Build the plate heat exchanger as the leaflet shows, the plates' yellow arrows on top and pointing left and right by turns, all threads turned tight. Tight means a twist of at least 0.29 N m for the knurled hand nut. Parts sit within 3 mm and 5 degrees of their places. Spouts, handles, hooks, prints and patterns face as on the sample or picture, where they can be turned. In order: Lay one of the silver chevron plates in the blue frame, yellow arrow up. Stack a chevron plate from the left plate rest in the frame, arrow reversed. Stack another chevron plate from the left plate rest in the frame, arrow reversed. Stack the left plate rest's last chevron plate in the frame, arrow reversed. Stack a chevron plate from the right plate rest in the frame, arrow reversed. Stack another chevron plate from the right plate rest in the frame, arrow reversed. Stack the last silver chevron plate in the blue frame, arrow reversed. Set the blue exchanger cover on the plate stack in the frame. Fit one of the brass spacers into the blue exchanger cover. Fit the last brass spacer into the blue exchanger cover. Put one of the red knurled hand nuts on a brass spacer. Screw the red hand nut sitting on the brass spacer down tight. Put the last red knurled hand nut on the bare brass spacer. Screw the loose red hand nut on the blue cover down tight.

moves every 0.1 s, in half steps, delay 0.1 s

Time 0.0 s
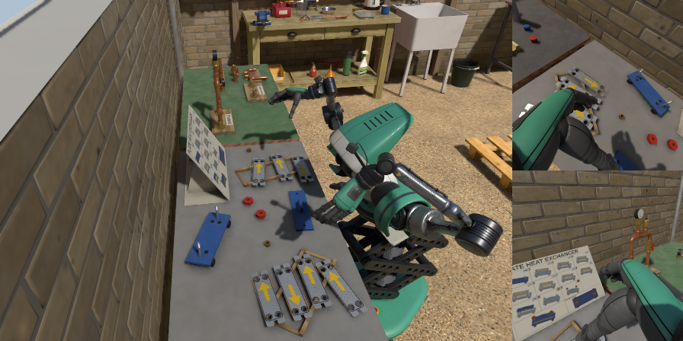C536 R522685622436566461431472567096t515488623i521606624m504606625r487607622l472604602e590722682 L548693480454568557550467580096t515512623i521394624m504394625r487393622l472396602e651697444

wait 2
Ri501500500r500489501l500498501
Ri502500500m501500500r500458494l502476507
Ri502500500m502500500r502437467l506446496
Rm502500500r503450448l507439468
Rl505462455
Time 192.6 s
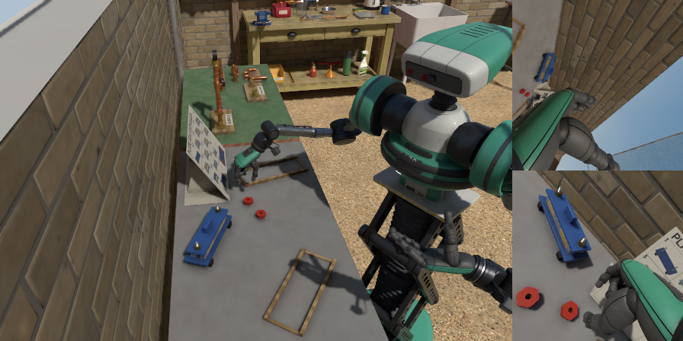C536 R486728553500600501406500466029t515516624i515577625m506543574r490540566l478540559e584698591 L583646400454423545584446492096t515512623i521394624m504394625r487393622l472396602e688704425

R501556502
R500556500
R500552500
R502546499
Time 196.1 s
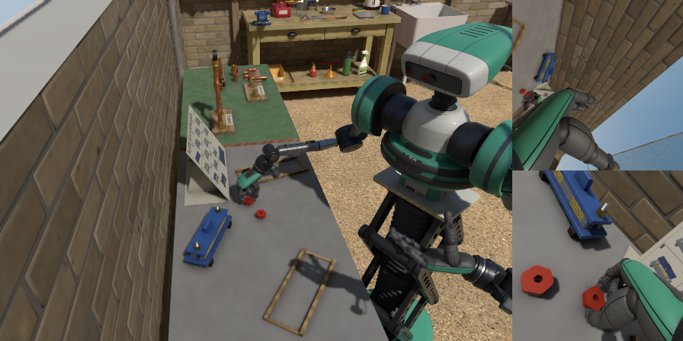C536 R487753554501600500405501469020t515522624i515570625m507544568r490540561l479540555e589702587 L583646400454423545583446492096t515512623i521394624m504394625r487393622l472396602e688704425

R500486500m500500497r500501498l500501498
R500472500i501492498r500501498l500501498
R500458500m500501498
R500440500
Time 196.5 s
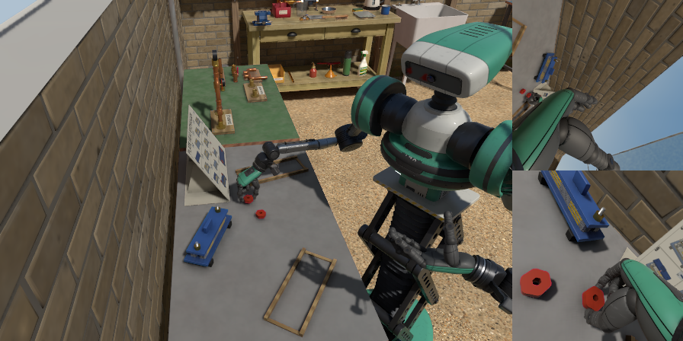C536 R487749554501600500405501469021t515521624i515570626m507544565r490541558l478541552e589702587 L583646400454423545583446492096t515512623i521394624m504394625r487393622l472396602e688704425

R500430500r500502499
R500422500
R499422498
R492428491t500510498i501491498
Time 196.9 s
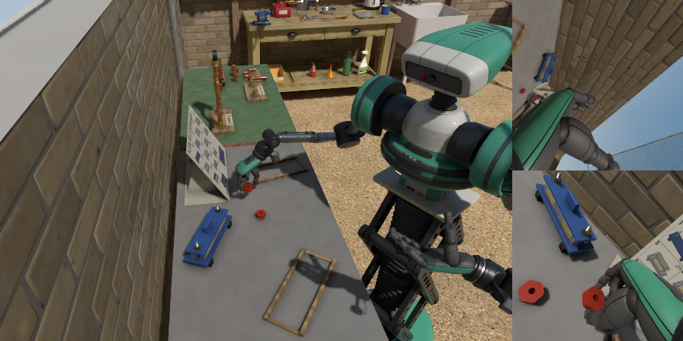C536 R487734554501600500405501469021t515521624i515570625m507545564r490542557l478541552e587700590 L583646400454423545583446492096t515512623i521394624m504394625r487393622l472396602e688704425

R481440480500500500500t500512498i501489498m500500499
R465456464t501514497i502487497r499501499
R450472448500502500500t501516497i502486497l500501499
R437486432t501510498i502491498m500501499
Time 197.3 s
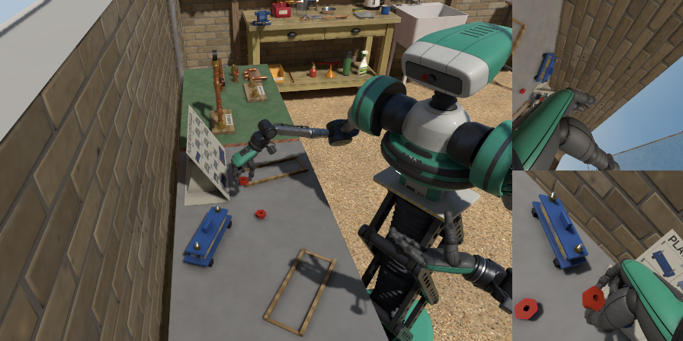C536 R482723548501600500405501469020t515522624i515570625m507545563r490543556l478541552e579697590 L584646400454423545584446492096t515512623i521394624m504394625r487393622l472396602e688704425

R430494423t501511498i502489498
R429500421500502503500t501513497i502487497
R430504426t501515497i501485496
R441508437500502503500t501516496i501483495
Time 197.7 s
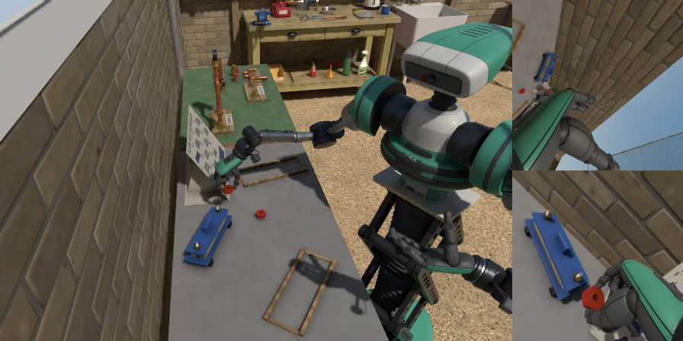C536 R468723533501600500404501470021t515522624i516570626m507546562r490543556l478542551e562695583 L583646400454423545583445492096t515512623i521394624m504394625r487393622l472396602e688704425

R457514450498502501500t502517496
R475518469
R487518484
R496512495t501515497i503486497
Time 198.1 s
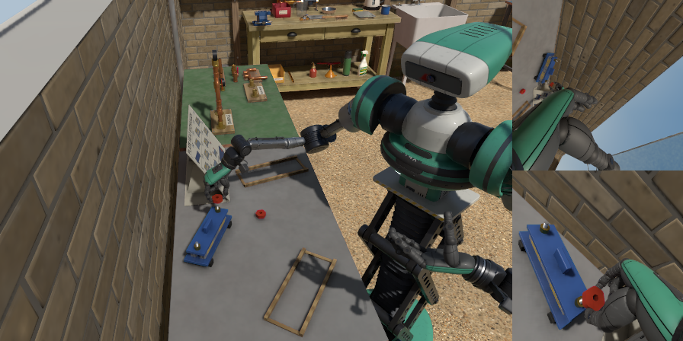C536 R459726524501600500404501471020t515522624i515570625m507546562r490543556l478542551e553695575 L583646400454423545583445492096t515512623i521394624m504394625r487393622l472396602e688704425

Rt500509498i502491498
Rt500508499i501493499
Rm500499501
Rl501499501
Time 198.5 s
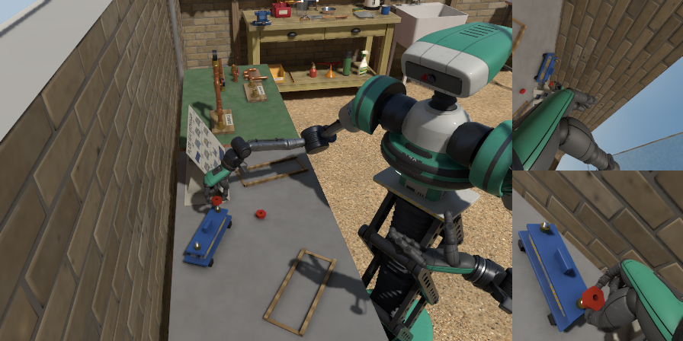C536 R459727523500600500404500471021t515522624i515570625m507545562r490543556l478542551e553695574 L583646400454423545583446492096t515512623i521394624m504394625r487393622l472396602e688704425

Rr500500501
R501502502
R501504502
R500506500502500499500
R500506500
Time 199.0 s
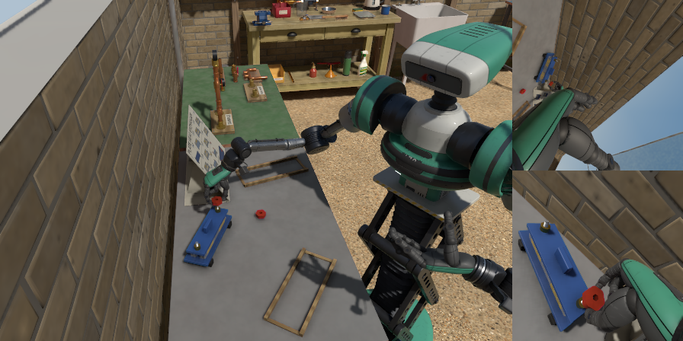C536 R459727524500600500404500471021t515522625i515571626m507545563r490543557l478541552e553695574 L583646400454423545583446492096t515512623i521394624m504394625r487393622l472396602e688704425

R500504500
R500504500
R500506500
R500508500
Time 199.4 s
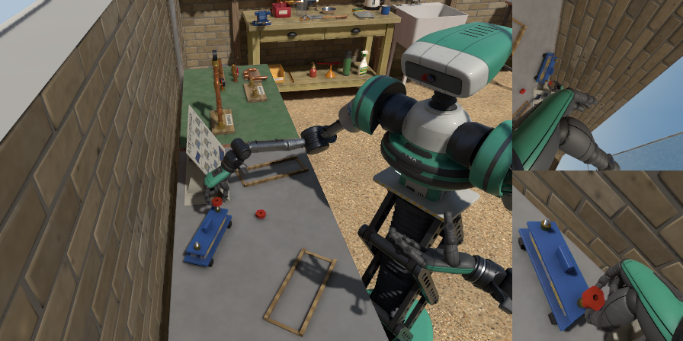C536 R459728524501600500404501471021t515522625i515571626m507545563r490543557l478541552e553696574 L583646400454423545583446492096t515512623i521394624m504394625r487393622l472396602e688704425

R501508502
hold
R500500500
hold
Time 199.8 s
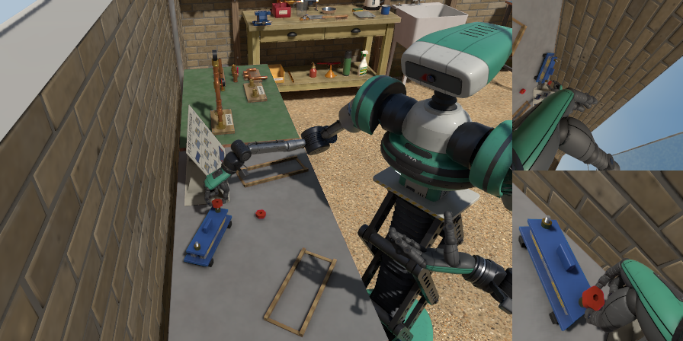C536 R459730524501600500404501471021t515522625i515571626m507545563r490543557l478541552e553696574 L583646400454423545583446492096t515512623i521394624m504394625r487393622l472396602e688704425

hold
R500500500
R500502500
R500506500503500500500
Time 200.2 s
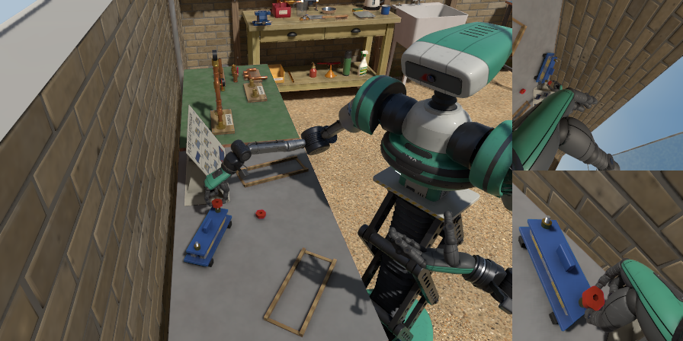C536 R459730524501600500404501471021t515522625i515571626m507545563r490543557l478541552e553696574 L583646400454423545583446492096t515512623i521394624m504394625r487393622l472396602e688704425

R502506499
R502506499501500502500
R501504502501500502500t500507498
R501504502t500508498i501491498
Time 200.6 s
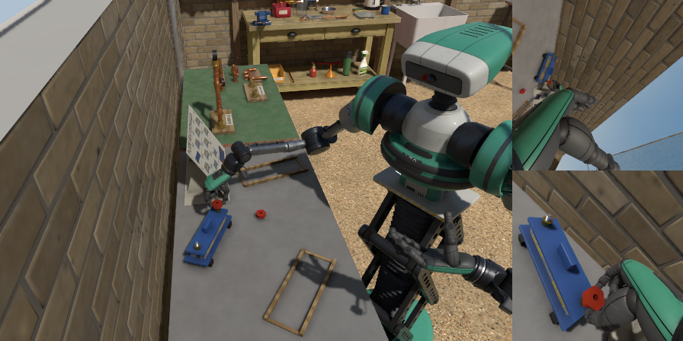C536 R459731523500600502404501471021t515522625i515571626m507545563r490543557l478541552e553696573 L583646400454423545583446492096t515512623i521394624m504394625r487393622l472396602e688704425

Rt500510498i501489498r500500499
Rt500511498i502487497l500501499
Rt500513497i502485496
Rt500511498i501488498
Rt500503500i500496500l500499501
R500502500t500499500i500501500
Rt500498500i500501500
Rt500498500i500502500
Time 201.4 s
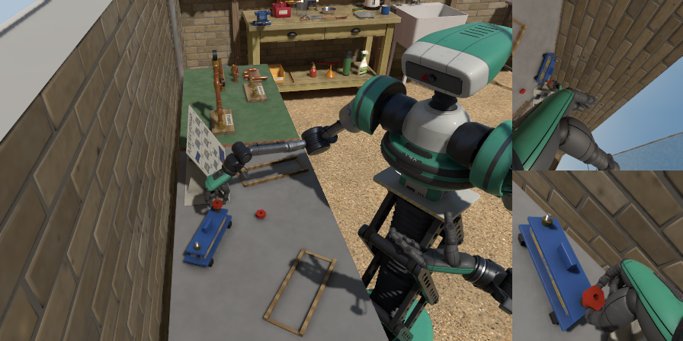C536 R459731523500600502404500471021t515522624i515572626m507545563r490543556l478541552e554696573 L584646400454423545584446492096t515512623i521394624m504394625r487393622l472396602e688704425

Rt500498500i500502500
Rt500498500i500503500
Rm500499504r500499502l501499502
Rm500499507r500498506l501498503
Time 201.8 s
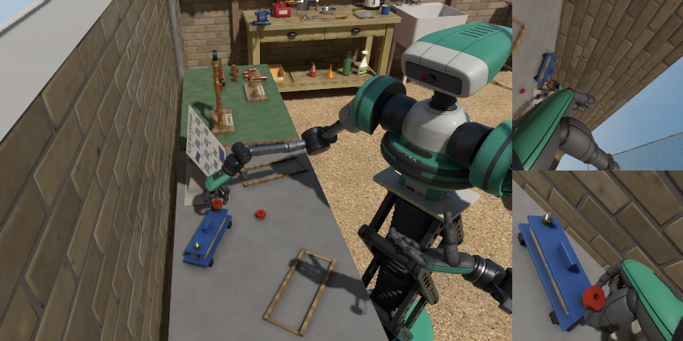C536 R459732524500600502404501471026t515519624i515575626m507544563r490543556l478541552e554696573 L583646400454423545583446492096t515512623i521394624m504394625r487393622l472396602e688704425

Rm500499507r500499505l501498503
Rm500500506l501499505
R500498500m500500504r500500502
R500496500r500500502
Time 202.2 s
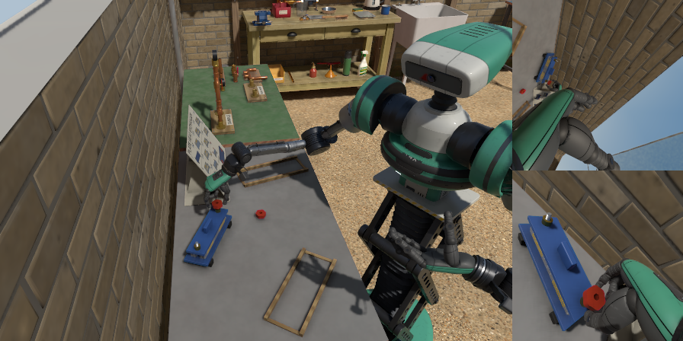C536 R459732523500600502404501471026t514519624i515576626m507543572r490541562l479539557e554696573 L583646400454423545583446492096t515512623i521394624m504394625r487393622l472396602e688704425

Rm500500502r500500502l500500502
R500496500r500500502
hold
hold
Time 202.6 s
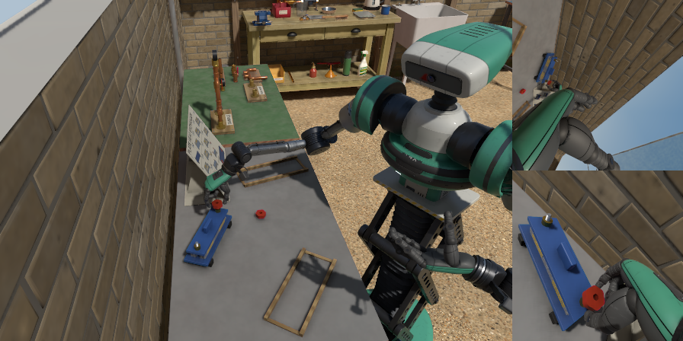C536 R459731523500600502404501471026t515519624i515576626m507543574r490541564l478539559e553696573 L583646400454423545583446492096t515512623i521394624m504394625r487393622l472396602e688704425

Rr500499501
hold
R503500497r500499501
R516498479497500500500
R527498470496500498500
R510500515
R482500564499500498500
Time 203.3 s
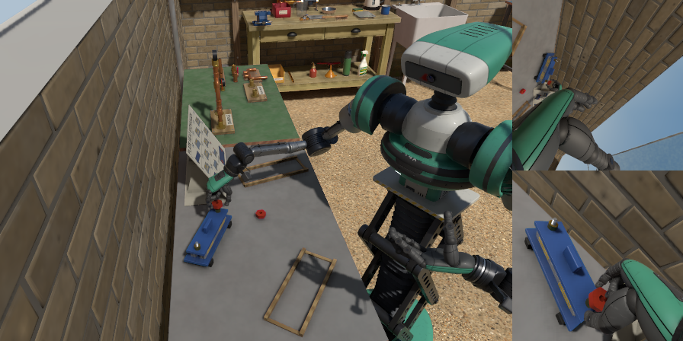C536 R462731520500600501404500471026t515519624i515576626m507543574r490540566l478539559e555697573 L583646400454423545583446492096t515512623i521394624m504394625r487393622l472396602e688704425

R461500560
R457500514i500496499
R482500453
R513498417
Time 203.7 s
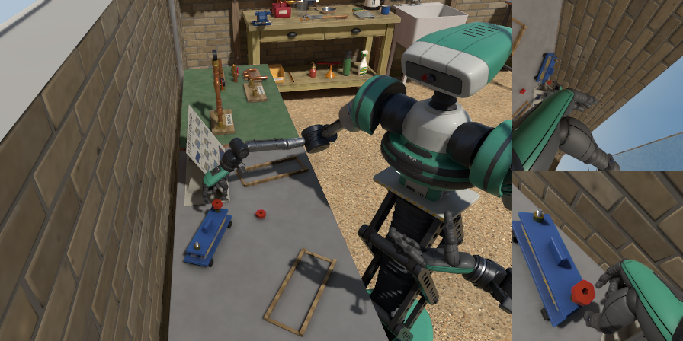C536 R458731528501600500404501471026t515519624i515576626m507543574r490540566l478539559e553695574 L583646400454423545583446492096t515512623i521394624m504394625r487393622l472396602e688704425

R539498437t503501500
R541498484t507507500
R519502549t502503500
R486502584t500501500
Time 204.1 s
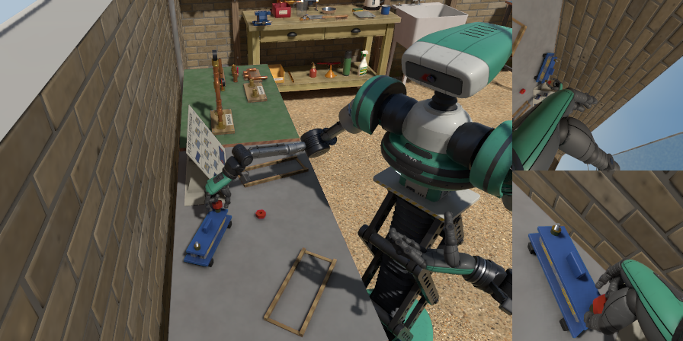C536 R462731518501600500404501471027t515518624i515575625m507543574r490540566l478539559e554697571 L583646399454423545583446492096t515512623i521394624m504394625r487393622l472396602e688704425

R461500563
R459500513i500496500
R483498450i500499500
R514498416
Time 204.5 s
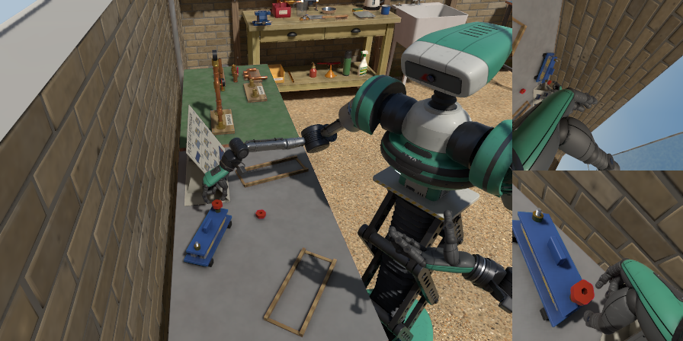C536 R456731528501600500404501471026t515519624i515575625m507543574r490540566l478539559e553695575 L583645400454424545583446492096t515512623i521394624m504394625r487393622l472396602e688704425

R539498437
R541498484t507507500
R519502549t502503500
R487502583t500501500
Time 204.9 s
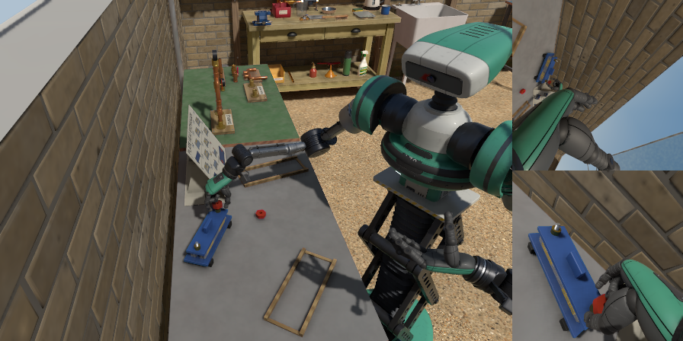C536 R461731517501600500404501471027t514517624i515575625m507543574r490540566l478539559e554697572 L583646399454423545583446492096t515512623i521394624m504394625r487393622l472396602e688704425

R461500563
R456500512i500496500
R483498450
R514498416
